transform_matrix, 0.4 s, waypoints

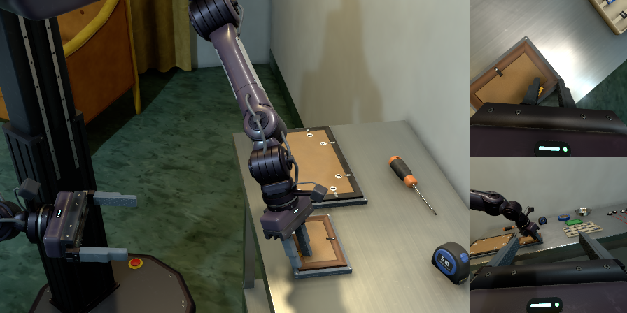R 406 -205 208, 78 62 -7, 61 -79 -7, 110. L 600 65 34, 42 -2 -91, 0 -100 2, 30. Camera 966 -637 858, -49 64 -59, 80 60 0
right matrix: 0.100 0.612 0.785 0.406 -0.013 -0.788 0.616 -0.205 0.995 -0.072 -0.071 0.208; gripper: 0.110
left matrix: 0.910 0.004 0.415 0.600 0.013 -1.000 -0.021 0.065 0.415 0.025 -0.910 0.034; gripper: 0.030

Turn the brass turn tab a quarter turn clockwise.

right matrix: 0.099 0.612 0.785 0.406 -0.012 -0.788 0.616 -0.206 0.995 -0.070 -0.071 0.208
left matrix: 0.911 0.001 0.412 0.598 0.013 -1.000 -0.026 0.062 0.412 0.029 -0.911 0.048
